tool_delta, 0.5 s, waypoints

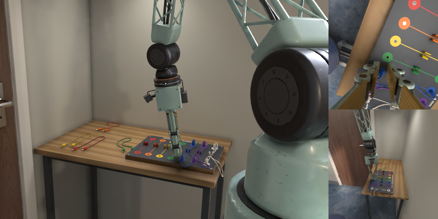R 58 423 1064, 17 98 5, 5 -6 100, 20. Base. Camera 1284, 1 25 97, 100 -3 0

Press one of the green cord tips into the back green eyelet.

R561546459495506443500 B500500500
